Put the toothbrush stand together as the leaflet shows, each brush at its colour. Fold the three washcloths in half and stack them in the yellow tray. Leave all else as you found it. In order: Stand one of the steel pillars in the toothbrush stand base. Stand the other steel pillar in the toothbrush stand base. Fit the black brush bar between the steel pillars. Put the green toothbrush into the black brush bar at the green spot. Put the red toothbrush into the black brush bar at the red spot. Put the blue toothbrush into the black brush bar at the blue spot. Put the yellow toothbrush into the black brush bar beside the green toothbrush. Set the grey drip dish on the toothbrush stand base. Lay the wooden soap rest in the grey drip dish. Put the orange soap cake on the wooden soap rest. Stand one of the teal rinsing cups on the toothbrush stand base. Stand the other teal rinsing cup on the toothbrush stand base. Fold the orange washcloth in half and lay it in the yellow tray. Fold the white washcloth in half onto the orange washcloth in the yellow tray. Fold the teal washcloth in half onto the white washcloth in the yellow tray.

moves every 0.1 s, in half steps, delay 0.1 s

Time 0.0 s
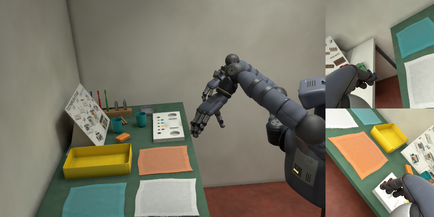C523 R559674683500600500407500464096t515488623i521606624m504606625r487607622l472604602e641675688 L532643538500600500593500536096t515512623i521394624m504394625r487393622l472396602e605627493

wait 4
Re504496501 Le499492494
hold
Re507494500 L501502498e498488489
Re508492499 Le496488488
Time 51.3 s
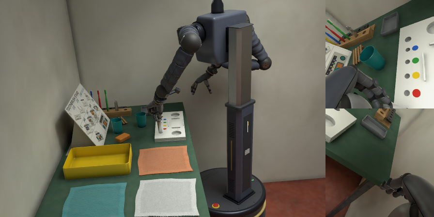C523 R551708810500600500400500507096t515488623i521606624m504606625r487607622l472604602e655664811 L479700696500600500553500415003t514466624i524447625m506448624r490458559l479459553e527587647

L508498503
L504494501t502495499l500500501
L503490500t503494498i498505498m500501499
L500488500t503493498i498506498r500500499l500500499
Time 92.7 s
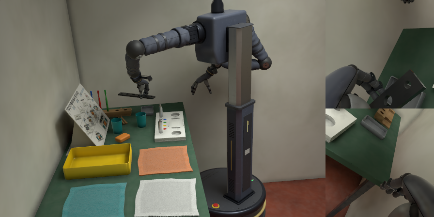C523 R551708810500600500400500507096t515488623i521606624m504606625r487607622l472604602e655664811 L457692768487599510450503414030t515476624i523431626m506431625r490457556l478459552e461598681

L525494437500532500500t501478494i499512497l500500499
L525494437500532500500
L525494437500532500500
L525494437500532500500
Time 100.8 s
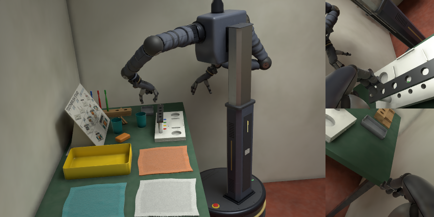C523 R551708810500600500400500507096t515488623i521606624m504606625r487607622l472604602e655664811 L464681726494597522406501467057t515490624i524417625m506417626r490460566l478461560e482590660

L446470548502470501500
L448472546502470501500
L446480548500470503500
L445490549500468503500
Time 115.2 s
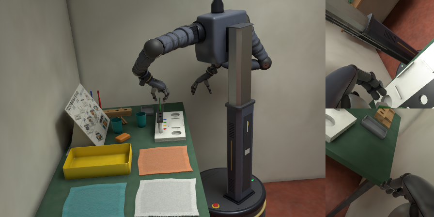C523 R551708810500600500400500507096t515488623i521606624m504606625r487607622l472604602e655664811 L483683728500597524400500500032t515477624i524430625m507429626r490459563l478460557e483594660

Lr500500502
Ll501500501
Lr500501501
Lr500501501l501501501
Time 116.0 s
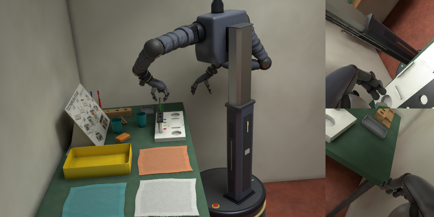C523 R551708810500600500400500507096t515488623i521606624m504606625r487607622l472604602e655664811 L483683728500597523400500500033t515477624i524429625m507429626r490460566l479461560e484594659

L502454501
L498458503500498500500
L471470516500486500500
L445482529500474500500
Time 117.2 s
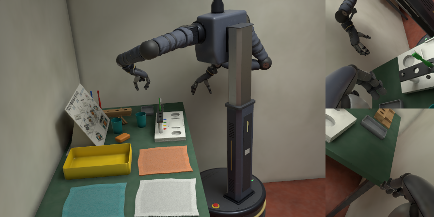C523 R551708810500600500400500507096t515488623i521606624m504606625r487607622l472604602e655664811 L454669744489597523410500456033t515477624i524429625m507429626r490460566l479461560e476595664

L435502542500468503500
L437502541500468503500
L435502540502468501500
L434502541502468501500
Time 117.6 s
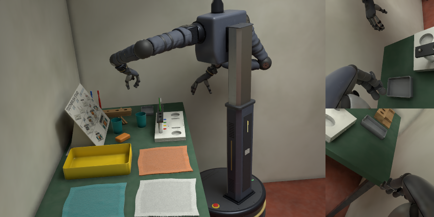C523 R551708810500600500400500507096t515488623i521606624m504606625r487607622l472604602e655664811 L438669753484597519425500434033t515477624i524429625m507429626r490460566l479461560e468596672

L434502541499468502500
L434502541499470502500
L437502541502470501500
L437502541502468501500
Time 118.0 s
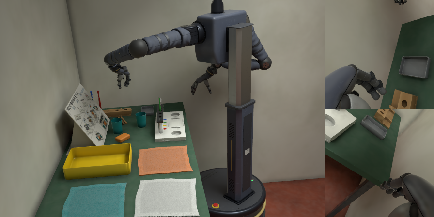C523 R551708810500600500400500507096t515488623i521606624m504606625r487607622l472604602e655664811 L425670761480597515440500420033t515477624i524429625m507429626r490460566l479461560e462596678

L434502541500468503500
L434502541500468503500
L434502541500468500500e473498545
L434502541500468500500e474496547
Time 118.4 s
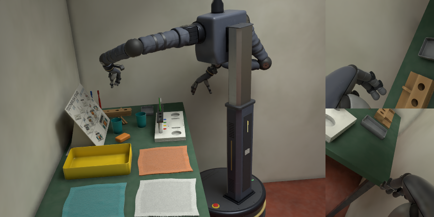C523 R551708810500600500400500507096t515488623i521606624m504606625r487607622l472604602e655664811 L411670770477597510461500408033t515477624i524429625m507429626r490460566l479461560e456597687

L435500542500468503500e474496550
L438502539500470503500
L449506527500476503500
L461514514499482502500
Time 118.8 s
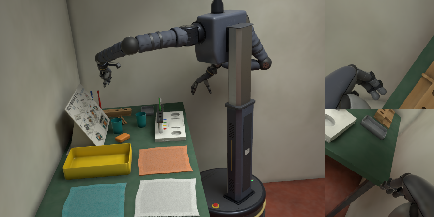C523 R551708810500600500400500507096t515488623i521606624m504606625r487607622l472604602e655664811 L395671780475597504486500401033t515477624i524429625m507429626r490460566l479461560e450596700

R500500500 L465516507500484500500
L465516507500484500500
L465514507500484500500
L470516508500486503500
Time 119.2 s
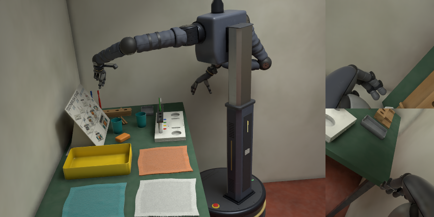C523 R551708810500600500400500507096t515488623i521606624m504606625r487607622l472604602e655664812 L388674781475597501497500400033t515477624i524429625m507429626r490460566l479461560e448598705

L481520506
L494524501500498500500
L500526500
L500524500
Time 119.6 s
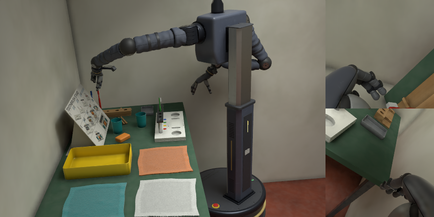C523 R551708810500600500400500507096t515488623i521606624m504606625r487607622l472604602e655664812 L383679782475597499504500400033t515477624i524429625m507429626r490460566l479461560e447601710

L500524500
L500524500
L500516500
hold
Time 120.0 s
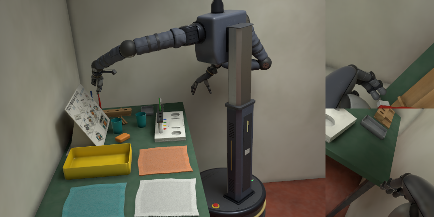C523 R551708810500600500400500507096t515488623i521606624m504606625r487607622l472604602e655664812 L383684782474597499504500400033t515477624i524429625m507429626r490460566l479461560e447604711

hold
hold
Lt500496500i500505500m500506500
hold
Li500505500m500506500
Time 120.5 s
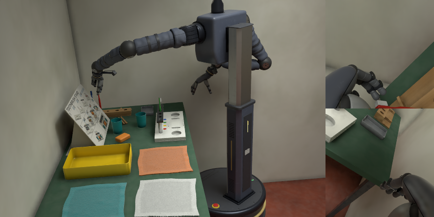C523 R551708810500600500400500507096t515488623i521606624m504606625r487607622l472604602e655664812 L383684782474597499504500400031t515476624i524430625m507430626r490460566l479461560e447604711

Lt500497501i500505500m500506500
Lt500497501i500505500m500506500
Lt500496500i500505500m500506500
Lt500494500i500505500m500506500
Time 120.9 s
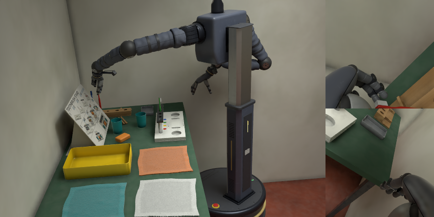C523 R551708810500600500400500507096t515488623i521606624m504606625r487607622l472604602e655664812 L383684782474597499504500400019t515472625i524437625m507439626r490460566l479461560e447604711

Lt500494500i500505500m500506500
Lt500495500i500505500m500506500
Lt500500499i500506500m500501499
Lt500494498i499502499m499503498r500500499
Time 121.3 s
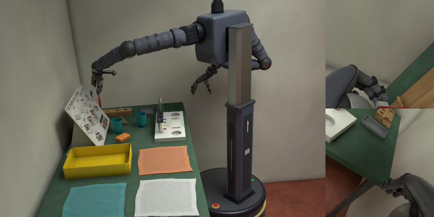C523 R551708810500600500400500507096t515488623i521606624m504606625r487607622l472604602e655664812 L383684782474597499504500400009t515468625i524442626m507445627r490460566l479461560e447604711

Lt501489497i499503498m499503498r500500497l500500498
Lt501491498i499501499m500502499
Li499503499r500500497l501500497
Lt501495499i499505498r500500497
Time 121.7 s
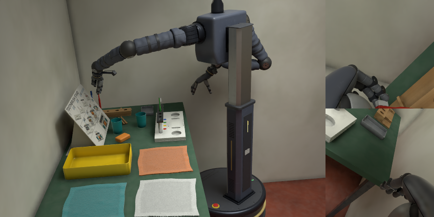C523 R551708810500600500400500507096t515488623i521606624m504606625r487607622l472604602e655664812 L383684782474597499504500400006t515465624i524441626m506447625r490460564l479461558e447604711

Li499506498l500499498
hold
L502494501r500499498l500499498
L502482501e501482496
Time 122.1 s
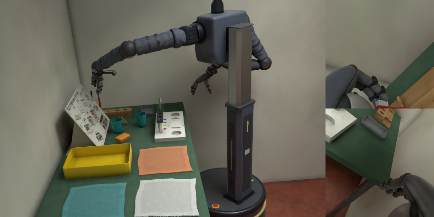C523 R551708810500600500400500507096t515488623i521606624m504606625r487607622l472604602e655664812 L383684782474597499504500400006t514466625i524442626m507447625r490460561l479460555e447603711

L501474498
L501472498
L500472500
L500472500t503495498
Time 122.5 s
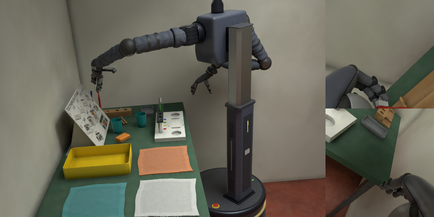C523 R551708810500600500400500507096t515488623i521606624m504606625r487607622l472604602e655664812 L383680782474597499504500400006t514466625i524442626m507447625r490459560l479460554e447600710

L506464502500502500500
L519454501500506500500
L527446500500510500500m500500501
L530442499500512500500
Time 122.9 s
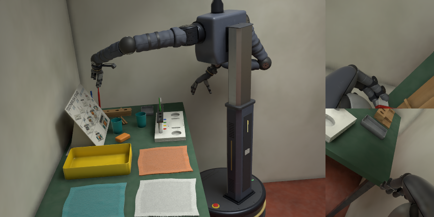C523 R551708810500600500400500507096t515488623i521606624m504606625r487607622l472604602e655664812 L386670782474597500501500400006t515466624i524442626m507447625r490459560l479460554e448596705

L538450488500518500500
L552468465500526500500
L561480445500530500500t502495499
L565484440500532500500
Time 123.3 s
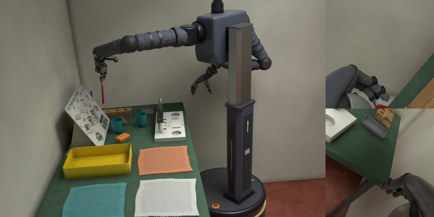C523 R551708810500600500400500507096t515488623i521606624m504606625r487607622l472604602e655664812 L395661778474596504485500401006t515466624i524442626m507447626r490459560l479460554e453594693

L566484442500532497500t502494499m500500499
L568484443500532497500t502493499i498506498m500501499r500499499
L566484442498534499500t503492498l500500499
L566482442500534500500i498507498r500499498l500499499
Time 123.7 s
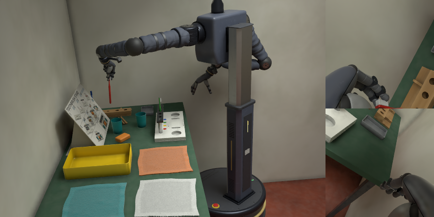C523 R551708810500600500400500507096t515488623i521606624m504606625r487607622l472604602e655664812 L410658765475596510462500407006t515465624i524442626m507447625r490459559l479460554e461595680

L566482442501532498500l500499499
Re501500498 L566484442500532497500e542512454
L564488445500532497500
L558494450500528497500
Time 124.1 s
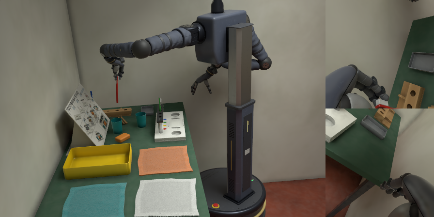C523 R551708810500600500400500507096t515488623i521606624m504606625r487607622l472604602e655664811 L423654754478596515443500418006t515465624i523441626m507447625r490458558l478459553e468596671

L556502452498524499500
L555502453498522499500
L554502452498522499500t502494499i499506498
L554502452501524498500t502494498e544514470
